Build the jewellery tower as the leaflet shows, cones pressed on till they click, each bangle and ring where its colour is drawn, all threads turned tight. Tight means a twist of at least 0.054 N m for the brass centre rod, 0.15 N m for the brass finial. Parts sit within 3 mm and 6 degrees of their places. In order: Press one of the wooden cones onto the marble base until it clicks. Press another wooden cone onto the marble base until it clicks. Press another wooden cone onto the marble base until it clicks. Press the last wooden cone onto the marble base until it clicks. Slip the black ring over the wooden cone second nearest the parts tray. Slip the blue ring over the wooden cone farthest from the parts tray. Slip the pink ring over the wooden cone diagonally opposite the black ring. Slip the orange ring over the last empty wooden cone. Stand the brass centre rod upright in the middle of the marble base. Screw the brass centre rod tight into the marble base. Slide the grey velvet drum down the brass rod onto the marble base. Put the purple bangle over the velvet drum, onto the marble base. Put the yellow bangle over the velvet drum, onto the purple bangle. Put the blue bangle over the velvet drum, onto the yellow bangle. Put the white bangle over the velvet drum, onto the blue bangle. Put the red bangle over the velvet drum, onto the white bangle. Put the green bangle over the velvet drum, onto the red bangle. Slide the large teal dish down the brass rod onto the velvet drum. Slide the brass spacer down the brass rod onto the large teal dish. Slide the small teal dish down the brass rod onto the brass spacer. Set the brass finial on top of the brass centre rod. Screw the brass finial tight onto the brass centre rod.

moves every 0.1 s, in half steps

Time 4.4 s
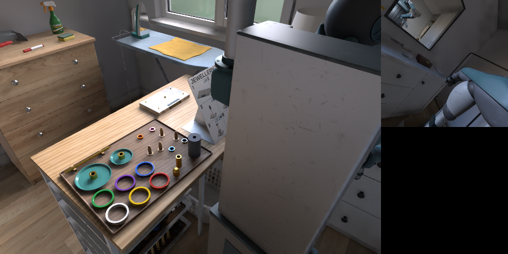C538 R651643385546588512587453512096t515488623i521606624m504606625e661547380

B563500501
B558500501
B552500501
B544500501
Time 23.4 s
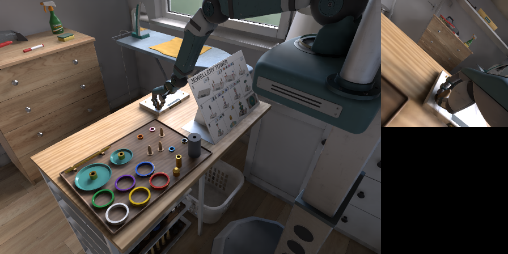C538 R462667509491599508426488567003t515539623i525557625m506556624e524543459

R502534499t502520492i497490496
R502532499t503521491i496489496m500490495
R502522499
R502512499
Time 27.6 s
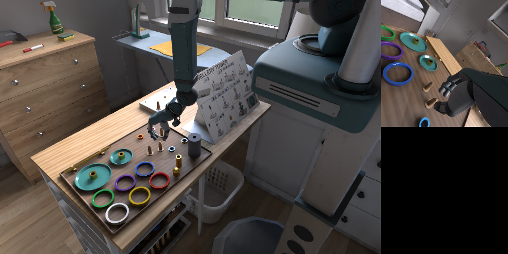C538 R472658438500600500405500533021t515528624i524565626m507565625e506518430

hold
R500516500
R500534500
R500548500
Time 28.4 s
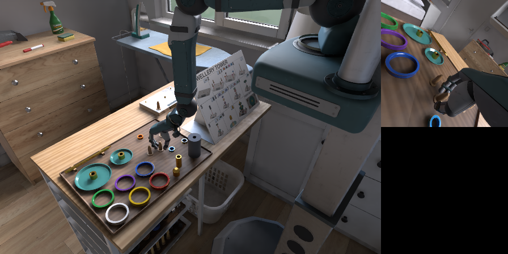C538 R472671438500600500405500532021t515528624i524565626m507565625e505530430

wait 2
R500500500
Rt500505500i500494500m500495500
hold
R500502500i500494500m500495500
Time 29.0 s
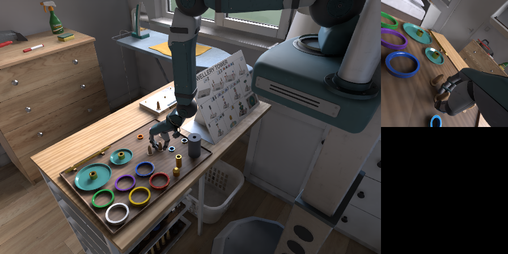C538 R472671438500600500405500532014t516532624i524561626m507562625e505530430

Rt500504500i500495500m500495500
R500500500t500504500
Rt500501500m499500500
Rt500504498i499497498m499499498
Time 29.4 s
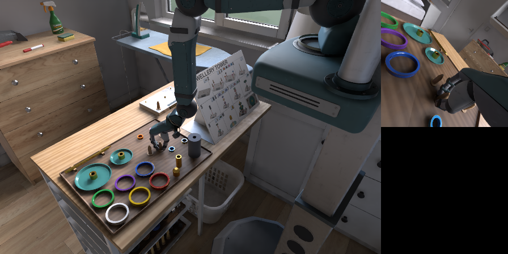C538 R471671438500600500405500532009t516534625i524557626m507558626e505531430

Rt500508497i499496498m499497498
R500496500t500507498
R501478502t500505499
R499456506
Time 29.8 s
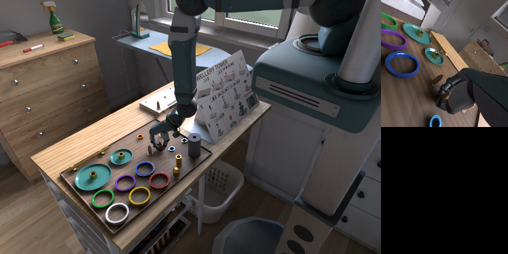C538 R472670438500600500405500533007t515535624i524556625m506558625e505529430

R496432524500504500500
R493416545500510500500i500498499
R490412566500514500500
R493420581499516498500t501507498i499497499
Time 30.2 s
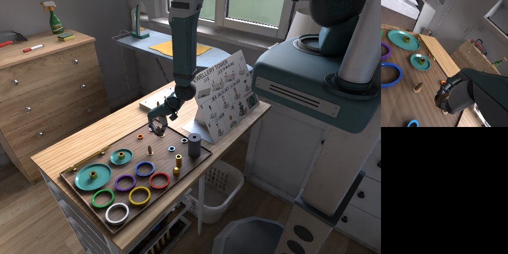C538 R470654446499600500408499538007t515535624i524556625m506558625e508514435

R496430593499518498500
R497438602500520500500t501507498i499496499m500496499
R500448607500520500500
R505458611500520500500
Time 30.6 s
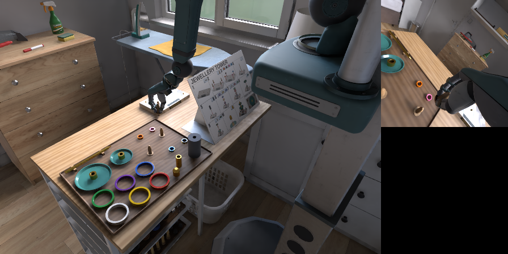C538 R469641466500600500414500550006t515535624i524556625m506558625e515503443

R510468615502520499500
R515476619502520499500
R519486618500520500500t500508498
R524496618500520500500
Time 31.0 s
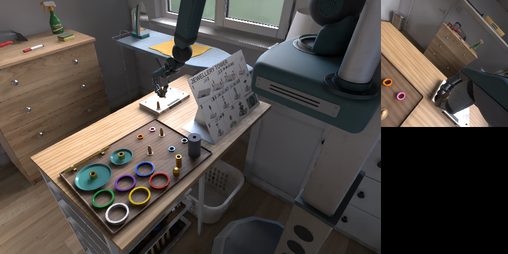C538 R471635489500600500422500562006t516535624i524556625m506558625e522502453

R528506618500520500500
R531512615500520500500
R536522612501518502500
R539530608503518501500
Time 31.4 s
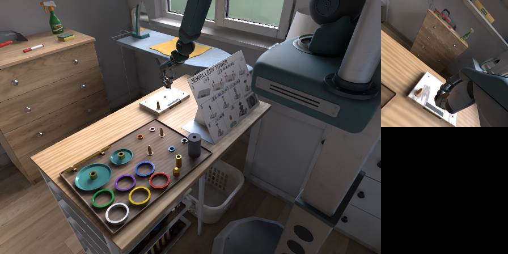C538 R476638513500600499432501573006t515536624i524556625m506558625e529509463

R541540604502516499500
R543546601502516499500
R547556596501516502500
R546562587501516502500
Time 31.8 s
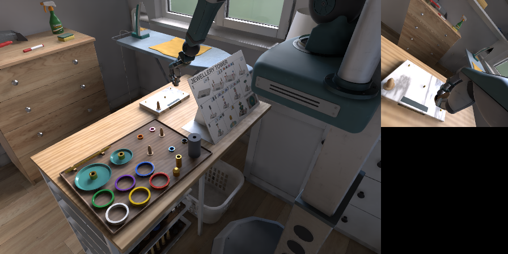C538 R484647534501600499441501580006t515536624i524556625m506558625e535523471

R541562571503512501500
R534556552503508501500
R522542531
R511528514501502502500
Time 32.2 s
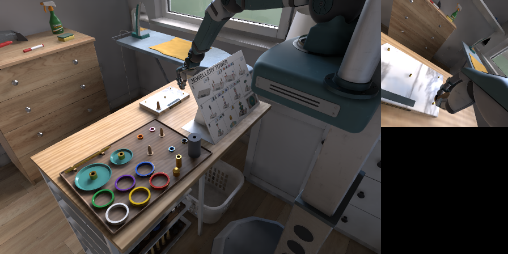C538 R491659545500600499446501584006t515536624i524556625m506558625e541540474

R505514504
hold
R500500500500500500500
hold
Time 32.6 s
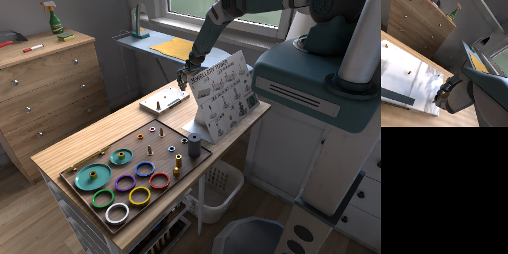C538 R491660546500600500447500585006t515536624i524556625m506558625e541542474

hold
R502514499503500501500t500509497i499495499m500495498
R502526499504500502500t500513495i498493498m500493497
R501530497504500502500t500514495
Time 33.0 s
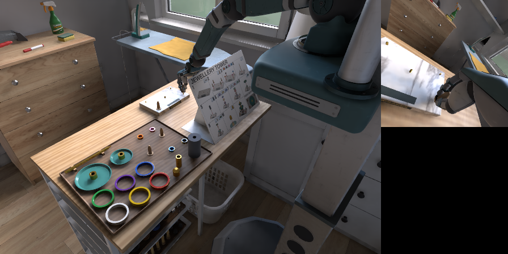C538 R492664546499600501447499585005t515536624i523556626m506558625e541544474

R501524497i499492497m500492496
R500522500
R500522500
R500522500
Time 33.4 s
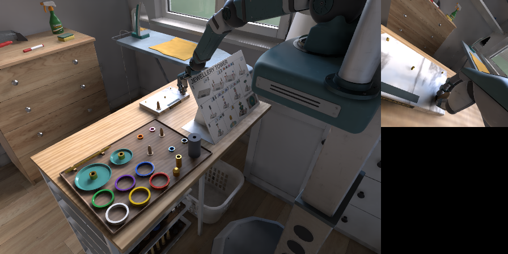C538 R491667546499600502447497585005t515536624i524554625m506557624e542550472

R501528497
R503528498t502516495i498494498m500493498
R503524498t502517494i498494498
R503516498t502519494
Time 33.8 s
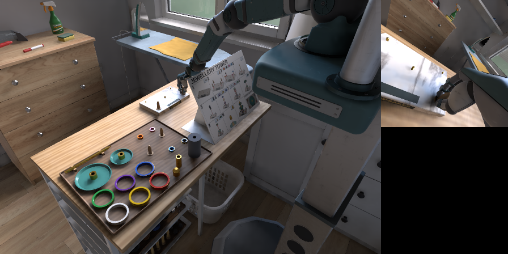C538 R491667546498600503447497585005t515534624i524553625m507556624e542551472

R502508496t502518494m499493497
R503500498t502517495m499494497
R503494498t502515495i498494498
R502494499t501513496i498494498
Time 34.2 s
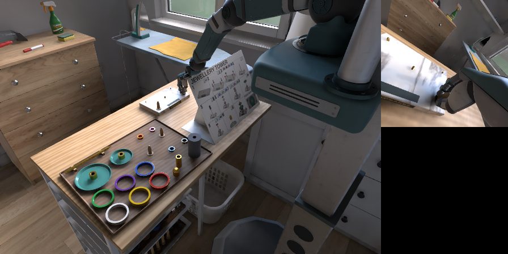C538 R491667545499600502447498585005t515536624i524554625m506557625e542549473

Rt501511497i498495498m500494498
Rt501509497m500495498
Rt500508497i499495498
Rt500506498i499497498m500496498
Rt500502500i500499500m500499500
Rt500499500i500501500m500501500
Rt500497500i500503500m500503500
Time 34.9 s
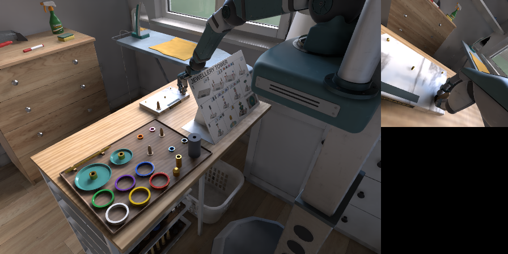C538 R491666546499600502447498585008t515534625i524556626m506559626e542548473

Rt500495500i500505500m500505500
Rt500493500i500510500m500507500
Rt500496500m500504500
Rt500499500i500504500
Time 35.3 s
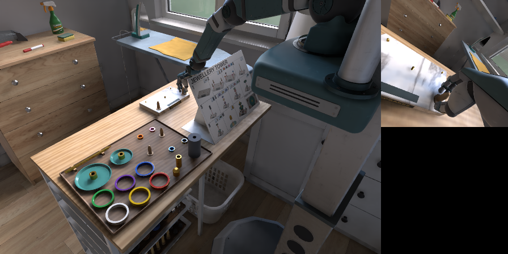C538 R492666546499600502447498585022t515528624i524566626m506565626e542548473

R500496500
R500480500
R500456500
R500428496
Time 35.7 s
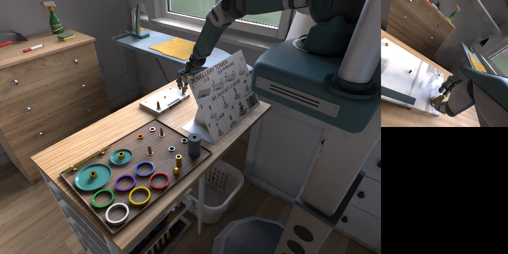C538 R492660545499600502447498585021t515529625i524565626m506565626e541543474

R498406489
R492394477499498498500
R488394460499494498500
R484400446499492498500
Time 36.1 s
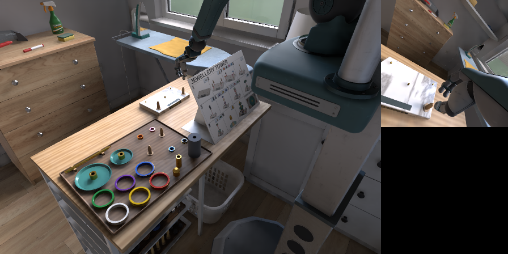C538 R490639540499600502444497583021t515529625i524565626m506565626e539519474

R481406434497492499500
R478412426497490499500
R477418420499488498500
R475424416499486498500
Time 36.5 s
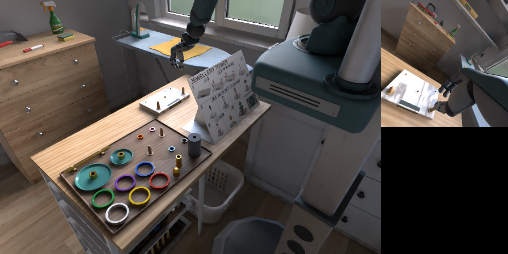C538 R486621525498600502438497579021t515529625i524565626m506565626e538498466

R473430410497486499500
R471434407497486499500
R472436404497484499500
R469440401499482498500
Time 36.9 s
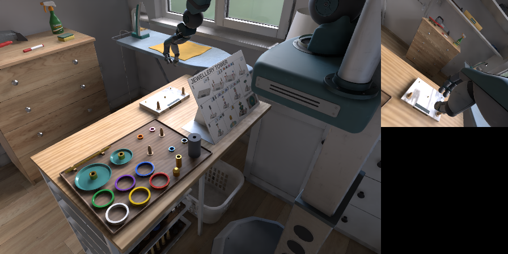C538 R481607506499600502430498572021t515529625i524565626m506565626e537482455

R470444398499482498500
R470448398496482498500
R469448396496482498500
R468452395499480498500
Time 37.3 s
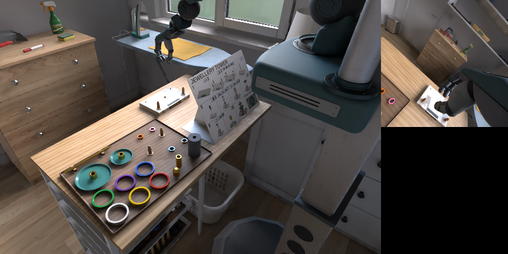C538 R476596485499600501422499562021t515529625i524565626m506565626e538470443

R467454393500478500500
R466458391499478498500
R466460391497478499500
R466462388497476499500
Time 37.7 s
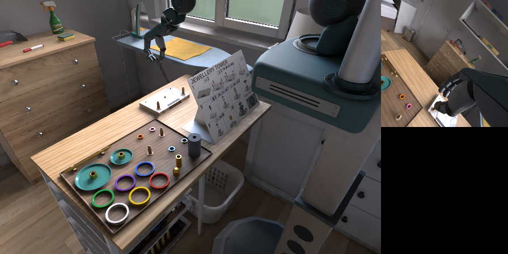C538 R470588464499600501413499549021t515529625i524565626m506565626e539462430

R468466387499476498500
R467470386499476498500
R466476388497476499500
R471488400500478500500
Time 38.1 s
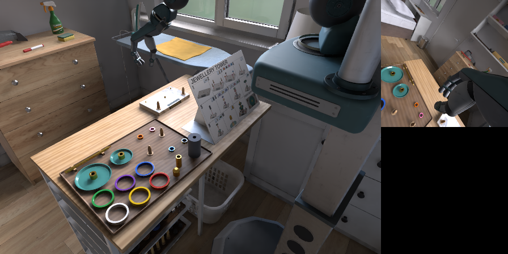C538 R464582442500600501406500533021t515529625i524565626m506565626e541458420

R475498416500482500500
R483506444500488500500
R491512470
R496510486
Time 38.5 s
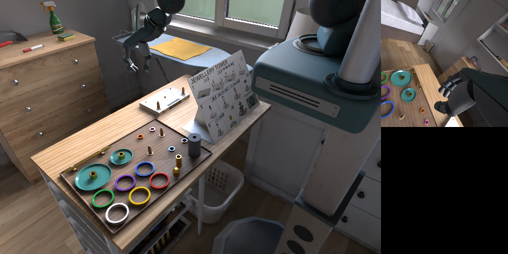C538 R462584433500600501403500526021t515529625i524565626m506565626e539458416

hold
R501498497500500500500
hold
R500500500
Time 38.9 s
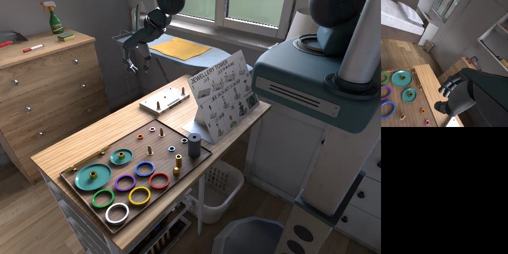C538 R462583432500600500403500526021t515529625i524565626m506565626e539458415

R498504501
R500512500e500512500
R500520500e502522499
R502530499e502530499
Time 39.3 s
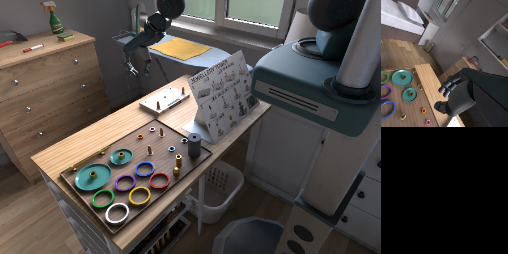C538 R462587432500600500403500526021t515529625i524565626m506565626e539461415

R500536500e500536500
R500544500e498542501
R500550500e494548502
R500552500e494548502
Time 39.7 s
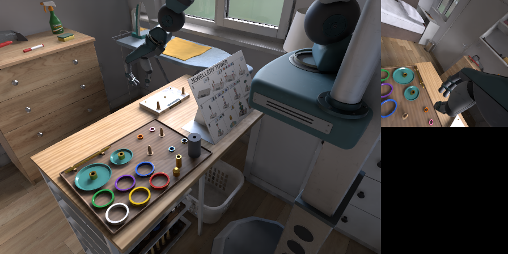C538 R462596432500600500403500526021t515529625i524565626m506565626e538469416

R500550500e496546500
R500544500e500544500
R500542500e502542499
R501542502e502544499
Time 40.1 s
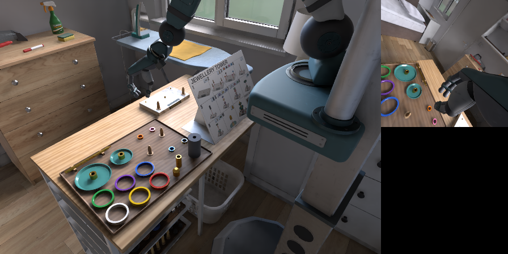C538 R462606432500600500403500526021t515529625i524565626m506565626e537479416

R501544502e500544500
R500542500e500542500
R500540500e502540499
R500542500e500542500
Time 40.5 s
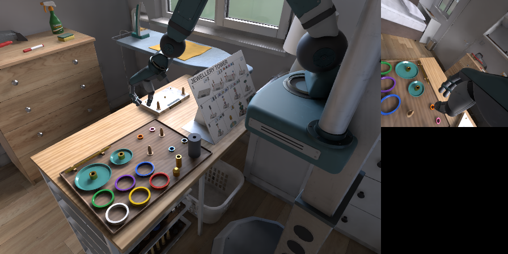C538 R462615432500600500403500526021t515529625i524565626m506565626e537487416

R500542500e500542500
R500540500e500542500
R500540500e502540499
R502544499e500542500
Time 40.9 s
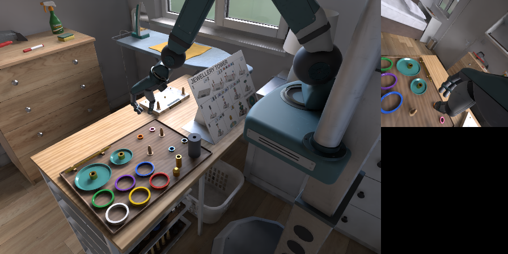C538 R462623432500600500403500526021t515529625i524565626m506565626e537496416

R500544500e500544500
R500544500e500544500
R500540500e502542499
R500542500e500542500
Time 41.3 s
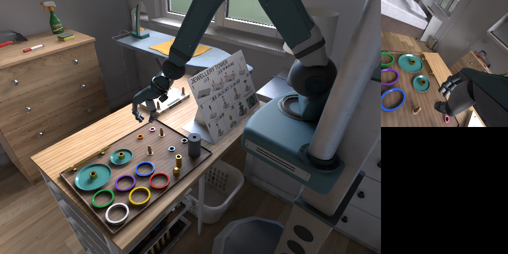C538 R462632432500600500403500526021t515529625i524565626m506565626e537505416

R500544500e498544501
R500542500e500542500
R500540500e502540499
R501542502e500542500
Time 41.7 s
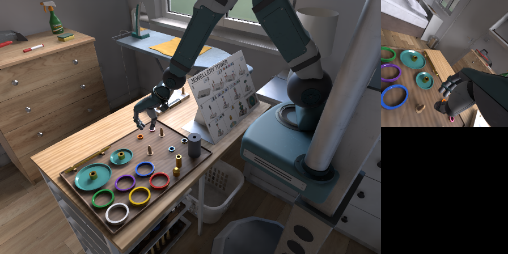C538 R462641432500600500403500526021t515529625i524565626m506565626e537514416

R501542502e500542500
R500540500e502542499
R500542500e500542500
R502542499e500542500
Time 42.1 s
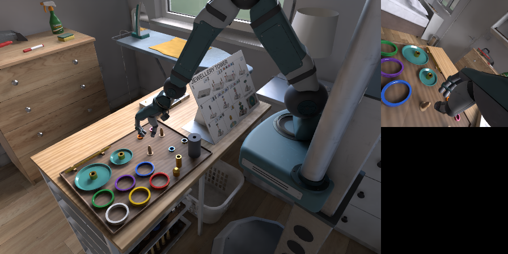C538 R462650432500600500403500526021t515529625i524565626m506565626e537523416

R500542500e500542500
R500538500e503540498
R500532500e508538497
R500522500e508528497
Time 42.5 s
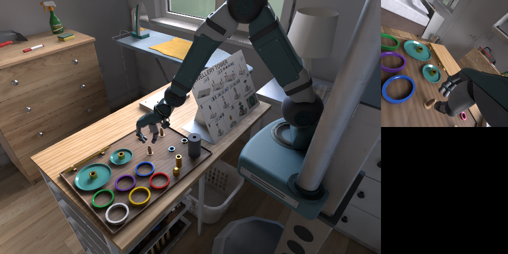C538 R462658432500600500403500526021t515529625i524565626m506565626e538531416

R500512500e504516500
R500504500
hold
hold
hold
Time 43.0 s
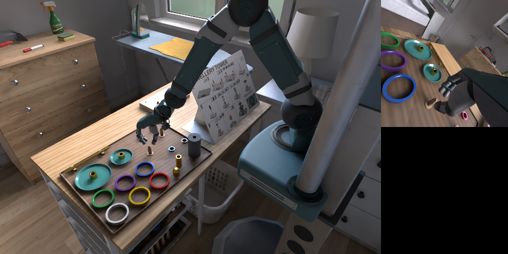C538 R462658432500600500403500526021t515529625i524565626m506565626e539533415

R500518500
R500536500
R500550500
R500550500
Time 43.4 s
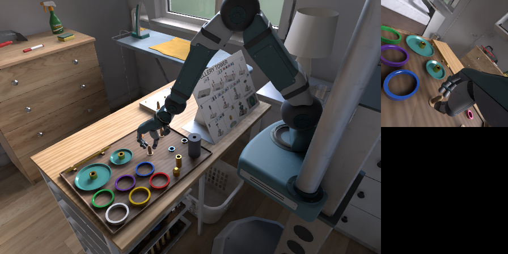C538 R462666432500600500403500526021t515529625i524565626m506565626e535536416

R500542500
R500530500
R500516500
R500506500500500500500
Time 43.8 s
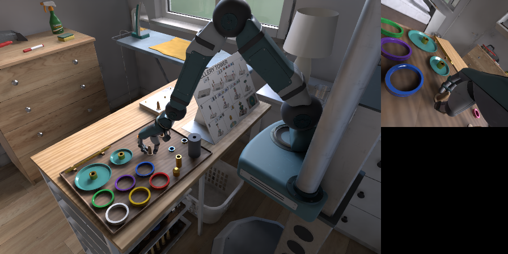C538 R462671432500600500403500526021t515529625i524565626m506565626e530540418

hold
hold
Rt500506500i500494500m500494500
hold
R500498500t500506500i500494500m500494500
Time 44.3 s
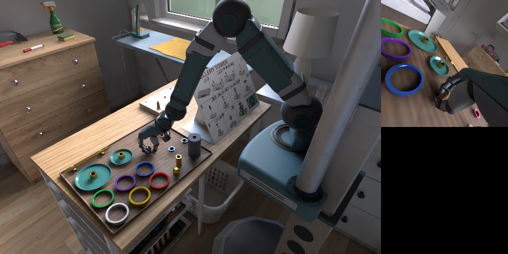C538 R462671432500600500403500526011t515534625i524560626m506560626e530541418

Rt500501499i500498499m500498499
Rt501505498i499496499m500497498
Rt501509497i499495498m500495497
R500498500
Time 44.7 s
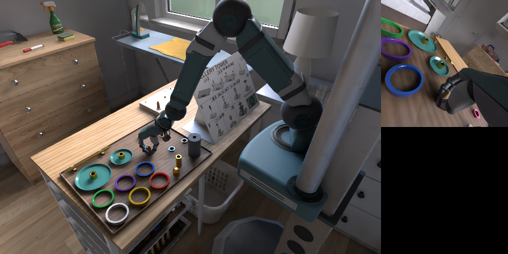C538 R462671432500600500403500526007t515536624i524558625m506558624e530540418

R501482502m500496499
R498466508500502500500
R494452535500508500500
R489450564500512500500
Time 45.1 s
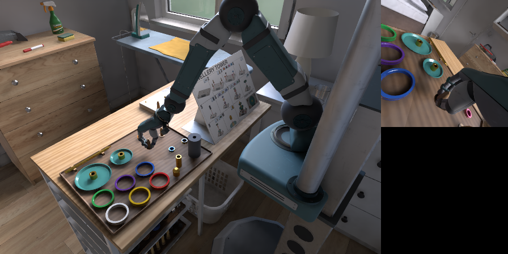C538 R461664437500600500404500529007t515536624i524558625m506557625e534537418

R484456586500516500500
R483466599500518500500
R482474605500518500500
R482480609500518500500
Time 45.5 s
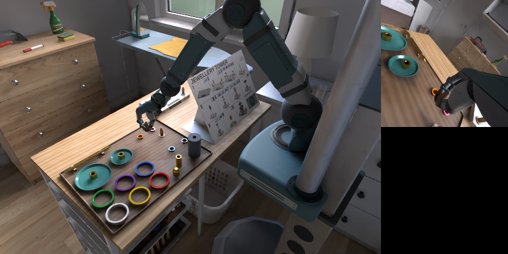C538 R456657456500600500409500541007t515536624i524558625m506557625e537537424

R482484609500518500500
R483488611500516500500
R482490612500516500500
R483492611501514502500
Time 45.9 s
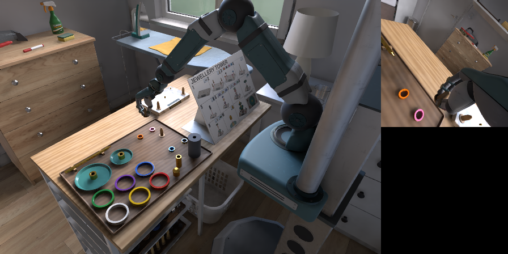C538 R452654479501600499414501552007t515536624i524558625m506557625e535542432

R482496609501514502500
R482498609501514502500
R482500609500512500500
R482504609503512501500
